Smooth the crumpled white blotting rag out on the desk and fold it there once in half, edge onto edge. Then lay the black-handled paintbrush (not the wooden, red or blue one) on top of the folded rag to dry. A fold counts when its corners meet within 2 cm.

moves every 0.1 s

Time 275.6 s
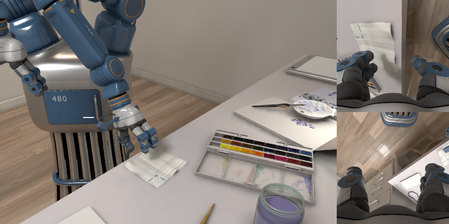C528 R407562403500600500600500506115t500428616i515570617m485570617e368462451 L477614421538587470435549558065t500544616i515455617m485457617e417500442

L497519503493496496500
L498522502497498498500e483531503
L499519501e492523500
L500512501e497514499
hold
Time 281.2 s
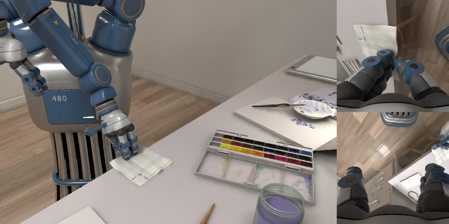C528 R407562403500600500600500506115t500428616i515570617m485570617e368462451 L469617419539585465437553557000t500508617i515492619m485492620e408506446

L501497499509500510500
L502496499511500512500
L502495498512500514500i499499500m500499500
L502495499513500514500t500495497i499501500m500501500
L503495498513500514500t500492495i499504498m500504498
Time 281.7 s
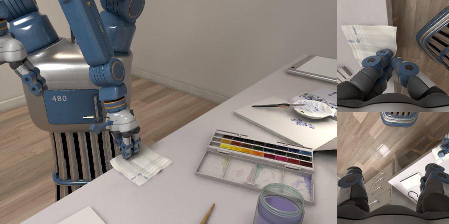C528 R407562403500600500600500506115t500428616i515570617m485570617e368462451 L470615418518597484428524565000t500506617i516491620m484492620e442488436

L503496497513500515500t500491494i499506497m501505497
L504497496512500515500
L505497496512500514500t500493496m501505498
L504498497513500514500
L503498497513499515500
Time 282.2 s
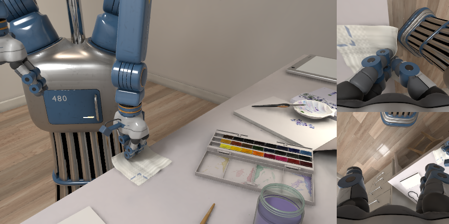C528 R407562403500600500600500506115t500428616i515570617m485570617e368462451 L472614416492599508427489567000t500503616i517491620m483491620e485487438

L504498497513499515500
L504498497513500515500
L504498496512500515500e531529505
L504499496512500514500e525531503
L505499497513500514500e518532500
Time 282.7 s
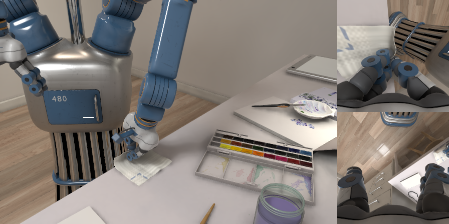C528 R407562403500600500600500506115t500428616i515570617m485570617e368462451 L475612414466589531434454560000t500503616i517491620m483492620e505502442

L505499496513499514500
L505499496512499514500
L506500495512500513500
L510500491510500511500
L514500487507499508500
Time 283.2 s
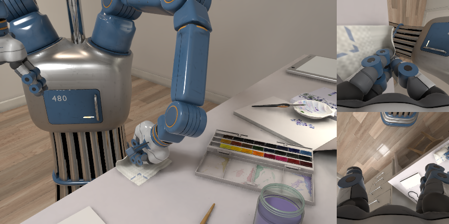C528 R407562403500600500600500506115t500428616i515570617m485570617e368462451 L479612410445568549449427545000t500503615i517491620m483492620e509521439

L516501485505499505500
L516502486503499503500
L515503487
L515503487
L514503487500500500500
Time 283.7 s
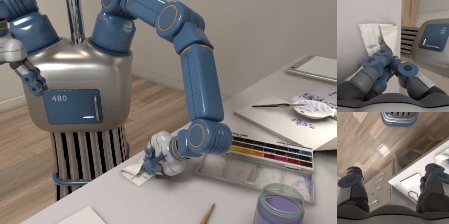C528 R407562403500600500600500506115t500428616i515570617m485570617e368462451 L488613402441563551453422541000t500503615i517491620m483492620e505536437

L512503489
L507502494
hold
L500500500
hold
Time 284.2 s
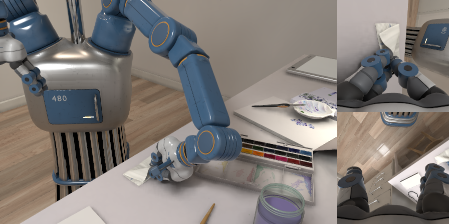C528 R407562403500600500600500506115t500428616i515570617m485570617e368462451 L491614399441562551453422541000t500503615i517491620m483492620e501544436

hold
hold
L498498501t500497497i499504498m502503498
L497497502499499499500t500508501i499494500m502493501
L498497502495499494500t500523502i499484499m502485499
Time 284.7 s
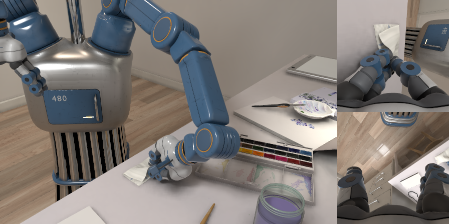C528 R407562402500600500600500506115t500428616i515570617m485570617e368462451 L490614399442564550451423542000t500505615i517490619m483490620e502541436

L498498502491500489500t500530501i498478498m502478499
L498498503489500487500t500526500i499480499m501480499
L498498503488500487500
L499499502489500486500i500486500m500486499
L498500502489500486500t500503499i500488499m500488498
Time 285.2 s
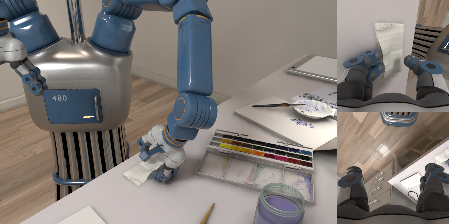C528 R407562403500600500600500506115t500428616i515570617m485570617e368462451 L489613400461586534435448555041t500533616i515470618m485470618e507516439

L497500503488500487500m500493499
L497500503488500487500i500496500m500498500
L498501502489500486500i500501500m500501500
L497502502489500486500
L497502502489500487500i500503500m500502500
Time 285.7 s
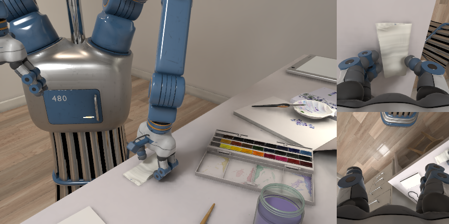C528 R407562402500600500600500506115t500428616i515570617m485570617e368462451 L487614402485598513425480563045t500534616i515466617m485466617e501499440

L498501501489500488500
L502495499493500492500
L505487496
L504479497499500498500
L500472500498501498500
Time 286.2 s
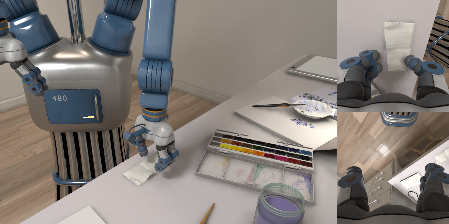C528 R407562402500600500600500506115t500428616i515570617m485570617e368462451 L489607401496600504424494565044t500534616i515467617m485468617e494490441

L497466503498501498500e496473516
L496463504498501497500e495471519
L497468503498502497500
L498476502498502498500
L498487501
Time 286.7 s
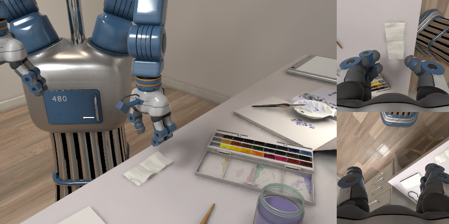C528 R407562403500600500600500506115t500428616i515570617m485570617e368462451 L487591402500600499426501567044t500534616i515467617m485468617e492476450

hold
hold
hold
Lt500506502i500495502m500495502
Lt500518505i500483504m500482504
Lt500529503i500472503m500471503
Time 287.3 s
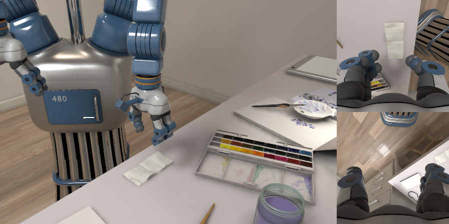C528 R407562403500600500600500506115t500428616i515570617m485570617e368462451 L487591403500600500426500567053t500539618i515463619m485463619e491475450

Lt500531499i500470500m500470500
Li500475496m500475496
Lt500514495
Lt500507497
hold
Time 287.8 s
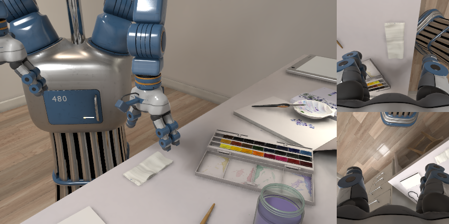C528 R407562403500600500600500506115t500428616i515570617m485570617e368462451 L487591402500600500426500567114t500570616i515431618m485431618e491475450

L501500501t500500499i500502500m500502500
L507499505500496500500t500492500i500508500m500508500
L515499511500492499500t500488500i500512500m500512500
L523499517500488499500t500489500i500511500m500510500
L529498521499484499500t500490499i500510499m500510499
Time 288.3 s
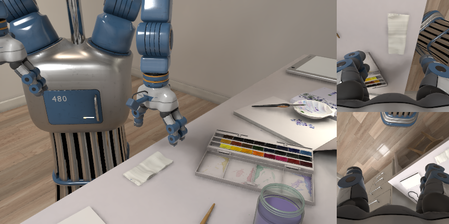C528 R407562403500600500600500506115t500428616i515570617m485570617e368462451 L493591407501600500419501558098t500561616i515441618m485441618e493474453

L533498523499482499500t500489499i500511499m500510499
L533498524499482499500t500489500i500511499m500510500
L533498524499481498500t500488497i500512496m500512497
L533498524499481498500t500488495i500513494m500512495
L533498524499482499500t500488493i500514493m500512493
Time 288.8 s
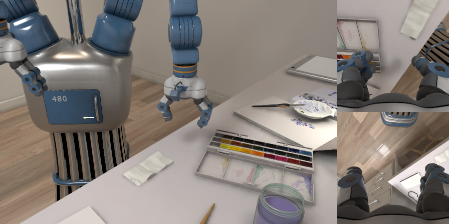C528 R407562403500600500600500506115t500428616i515570617m485570617e368462451 L512590420504600498403504526067t500546614i515457614m485456615e498470461

L533498523499482499500t500488494i500511495m500513494
L533498523499482499500t500498500i500502500m500502500
L532499524498482499500t500496499i500503499m500504499
L533498524498482499500t500497498i500503499m500503498
L533498524499482499500t500497497
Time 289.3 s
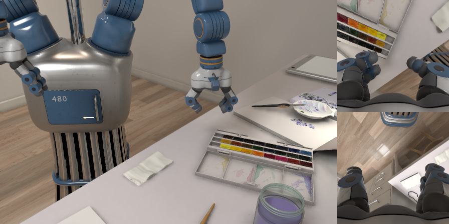C528 R407562403500600500600500506115t500428616i515570617m485570617e368462451 L530589433506600497401506491048t500536610i515466610m485465611e505468468

L533498524499482498500t500497498
L533498524498482498500m500502500
L533498524497481499500
L534498524497481499500m500501500
L533499523498482499500
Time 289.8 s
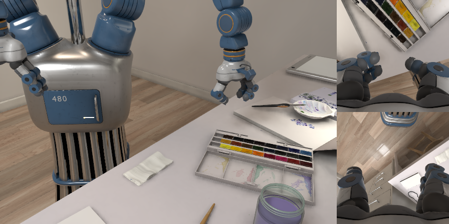C528 R407562403500600500600500506115t500428616i515570617m485570617e368462451 L549588446510599496411507456043t500534608i515468609m485468610e511469475

L533498523498482499500
L533498523498482499500
L533498524497482499500
L533499524497482499500e514506515
L533498523497482500500e514507514
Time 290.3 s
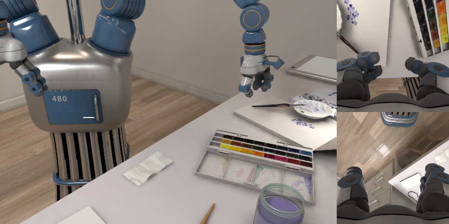C528 R407562403500600500600500506115t500428616i515570617m485570617e368462451 L567587459513599495432505427042t500533608i515468609m485468609e518472482

L533498524497482500500
L533499524497483499500
L535503525497484499500
L537507526498485499500
L535514525499490500500
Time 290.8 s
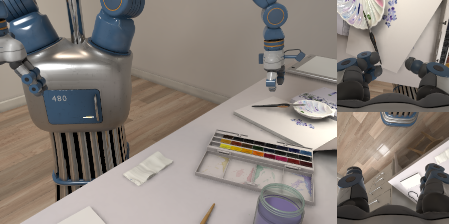C528 R407562403500600500600500506115t500428616i515570617m485570617e368462451 L587588473515599494459501409042t500533608i515468609m485468609e526479487

L531519523499496500500
L524518518
L517513513
L509507506
L502502502
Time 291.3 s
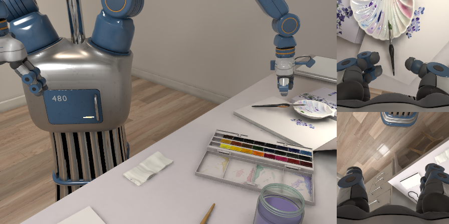C528 R407562403500600500600500506115t500428616i515570617m485570617e368462451 L599596481515599494462500407042t500533608i515468609m485468609e534491491

hold
hold
L500510500500499500500t500497500i500503500m500503500
L501521501t500495500i500505500m500505500
L501528501i500505500
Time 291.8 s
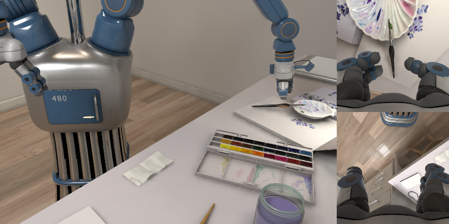C528 R407562403500600500600500506115t500428616i515570617m485570617e368462451 L599601481515599494463500407039t500532608i515470609m485470609e535494490

L501529501500499499500t500495500i500505500m500505500
L500524501t500495500i500505500m500505500
L499517501t500495500i500505500m500505500
L500509500t500495500i500505500m500505500
Lt500495500i500505500m500505500
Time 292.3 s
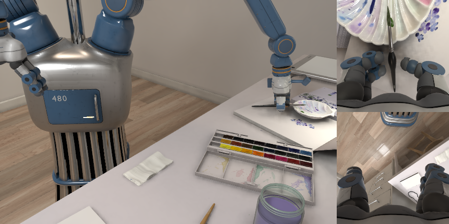C528 R407562403500600500600500506115t500428616i515570617m485570617e368462451 L599613482516599494464500407025t500525608i515477610m485476610e538502490

Lt500495500i500505500m500505500
Lt500495500i500505500m500505500
Lt500495500i500506500m500505500
Lt500495500i500506500m500505500
Lt500495500i500506500m500506500
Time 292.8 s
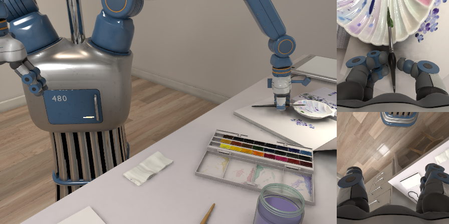C528 R407562403500600500600500506115t500428616i515570617m485570617e368462451 L599612481516599494464500407012t500518608i515483610m485483610e538502490

Lt500495500i500507502m500506501
Lt500499500i500501499m500504501
Lt500498498i500502497m500501498
Lt500496496i500503495m500502496
Lt500495496i500504496m500503496
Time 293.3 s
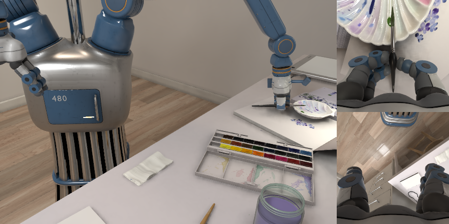C528 R407562403500600500600500506115t500428616i515570617m485570617e368462451 L599612481516599494464500407008t500516608i516486610m485486610e538502490

hold
hold
L499488500500501500500i499504498
L498476499500504500500
L495470497501510500500
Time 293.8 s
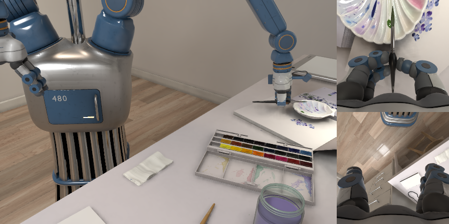C528 R407562403500600500600500506115t500428616i515570617m485570617e368462451 L599607481516599494461500408007t500516608i515486609m485486609e537498490

L491469494503515499500
L484474489503517499500
L477481484503518500500
L470489479503519501500
L464496475502519502500
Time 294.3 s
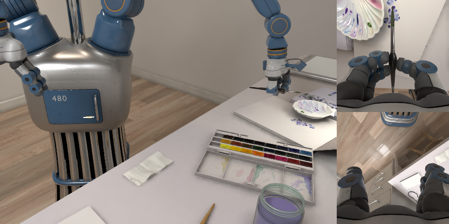C528 R407562403500600500600500506115t500428616i515570617m485570617e368462451 L588595474515599494433505426007t500516608i515486609m485486609e530484489

L462500473502518502500
L461500473502518502500
L461500473502519501500e488489491
L461500472502519501500e489491490
L461500472502518502500
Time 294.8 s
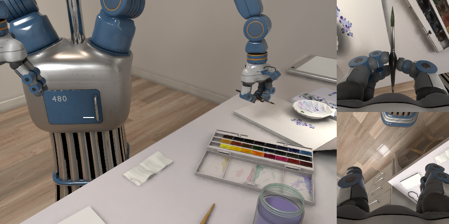C528 R407562403500600500600500506115t500428616i515570617m485570617e368462451 L566595459510599494411506455007t500516608i515486609m485486609e523477483

L461500473501518502500
L461500473501519502500
L461500473501518501500
L461500473501518501500
L461500473501519502500
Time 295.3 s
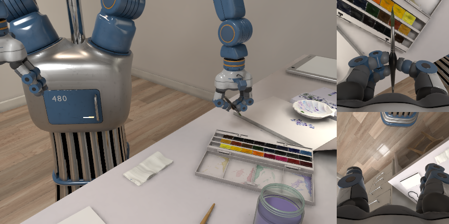C528 R407562403500600500600500506115t500428616i515570617m485570617e368462451 L544595443505600493401504489007t500516608i515486609m485486609e515474474

L461500473500519502500
L461500473500518501500
L461500473500518501500
L461500472500519502500
L461500473500519502500
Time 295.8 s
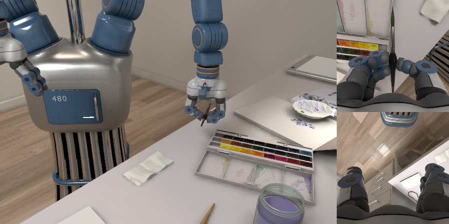C528 R407562403500600500600500506115t500428616i515570617m485570617e368462451 L522595428500600493403501525007t500516608i515486609m485486609e508473465

L461499473499518501500
L460500473499518501500t500495497i500503499
L461500473499518501500
L461503472499518501500
L462507473499516501500
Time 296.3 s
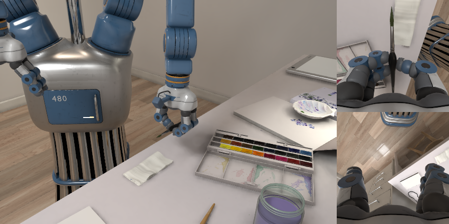C528 R407562403500600500600500506115t500428616i515570617m485570617e368462451 L500596413495600492418500557007t500516607i515486610m485486609e500475455

L466515477499511501500
L470521479499507501500e489520476
L475525482e489523476
L479527486500501500500
L483527489
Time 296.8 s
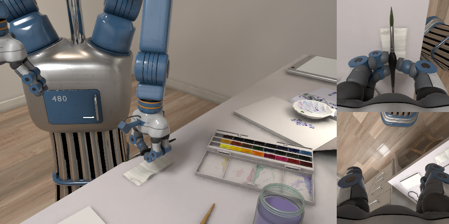C528 R407562403500600500600500506115t500428616i515570617m485570617e368462451 L484608402493600493426500567007t500516607i515486610m485486609e492486442

L488525491
L494520495i500504497
L498514499
L500508501
L500502501
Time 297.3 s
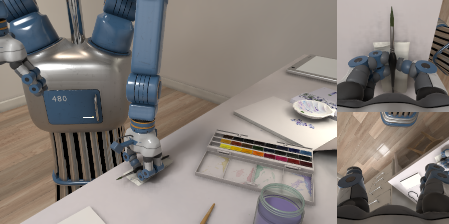C528 R407562403500600500600500506115t500428616i515570617m485570617e368462451 L481618399493600493426500567007t500516607i516486609m485486609e489494436

hold
hold
Lt500496498
Lt500500499i500500499m500500499
Lt500507500i500493500m500493500
Lt500511500i500489500m500490501
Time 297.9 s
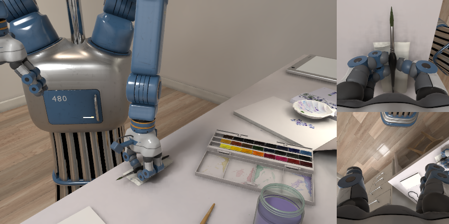C528 R407562403500600500600500506115t500428616i515570617m485570617e368462451 L481618399493600493426500567010t500517607i516484609m485484609e489494436

L500500500t500512500i500489500m500489500
Lt500508500
Lt500505500m500494500
Lt500503500m500495500
Lt500503501m500497501
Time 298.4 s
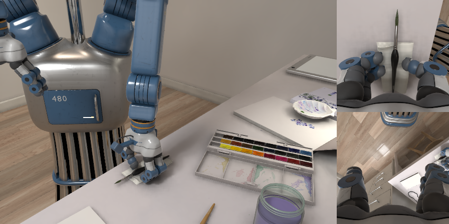C528 R407562403500600500600500506115t500428616i515570617m485570617e368462451 L481618399493600493426500567031t500528607i516474609m485474609e489494436

L500499500
hold
L500497500t500500501
L500495500t500499500m500501500
L500492501
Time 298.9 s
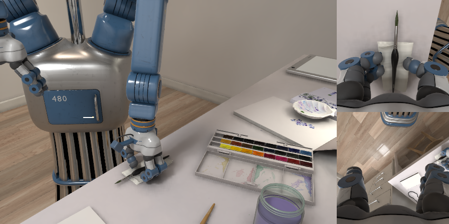C528 R407562403500600500600500506115t500428616i515570617m485570617e368462451 L481617399493600493426500567034t500529608i516473609m485472610e489493437

L500489501
L500484500t500499500
L499478500
L500470500
L500463501
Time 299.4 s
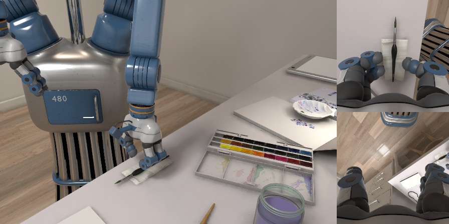C528 R407562402500600500600500506115t500428616i515570617m485570617e368462451 L481606399493600493426500567032t500528608i516473609m485473609e490485442

L500459501
L500458500
L500464500
L500472500
L500482500
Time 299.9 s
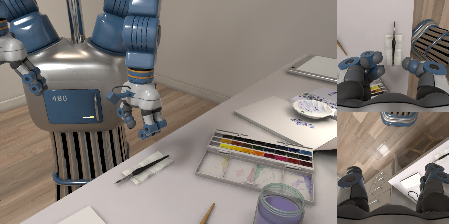C528 R407562403500600500600500506115t500428616i515570617m485570617e368462451 L481586399494599492426500567032t500528608i516473609m485473609e490472452

L500490500
L500495500
hold
hold
hold
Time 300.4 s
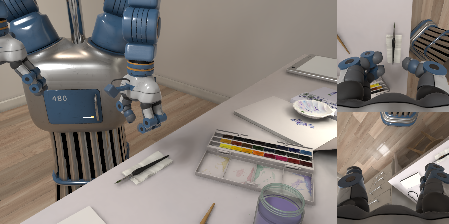C528 R407562403500600500600500506115t500428616i515570617m485570617e368462451 L481583399493600493426500567032t500528608i516473609m485473609e490470454

hold
hold
hold
hold
hold
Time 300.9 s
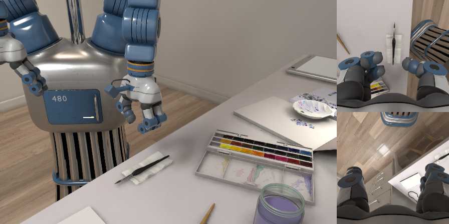C528 R407562403500600500600500506115t500428616i515570617m485570617e368462451 L481583399493600493426500567032t500528608i516473609m485473609e490471454

done
